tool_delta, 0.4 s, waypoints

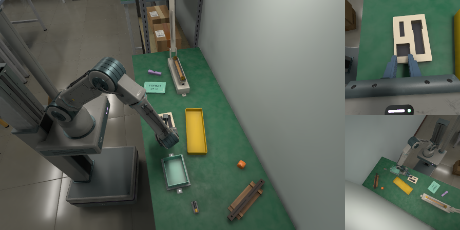R -44 857 547, -14 74 66, 98 0 21, 23. Base. Camera 888, 0 79 61, 100 0 0

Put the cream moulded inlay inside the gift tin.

R507502494500499500501
